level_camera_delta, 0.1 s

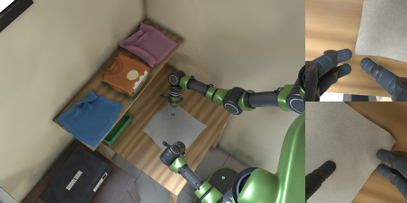R 60 1647 762, 0 100 0, 17 0 99, 56, tips 0 -37 145, 12 36 147, -12 36 146. L 65 1640 469, 0 100 0, 57 0 82, 12, tips 0 15 146, 12 -14 146, -12 -14 146. Base. Camera 2493, -4 90 44, 100 4 0

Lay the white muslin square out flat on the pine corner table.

R504494494500507500501t500500500i500500500m500500500 L500500500500500500501t500501499i500500501m500499500
